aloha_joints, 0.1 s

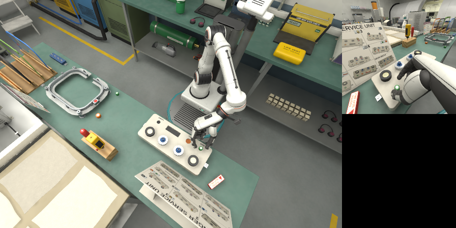R joints -44 -4 108 -72 74 115, 575 266 89, 50 29 -82, 51 -86 0, 23, tips 21 35 177, 22 97 178, 9 61 104, -14 57 93, -30 57 83. Torso joints 272. Base. Camera 902 294 926, -41 -28 -87, -58 81 1
[-0.772, -0.061, 1.889, -1.257, 1.285, 2.012, 0.17, 0.021, 0.035, 0.177, 0.022, 0.097, 0.178, 0.009, 0.061, 0.104, -0.014, 0.057, 0.093, -0.030, 0.057, 0.083, 0.272, 0.000, 0.000, 0.000]

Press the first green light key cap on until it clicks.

[-0.737, -0.022, 1.804, -1.214, 1.356, 1.849, 0.17, 0.021, 0.035, 0.177, 0.021, 0.097, 0.178, 0.009, 0.062, 0.106, -0.014, 0.057, 0.093, -0.030, 0.056, 0.084, 0.272, 0.000, 0.000, 0.000]
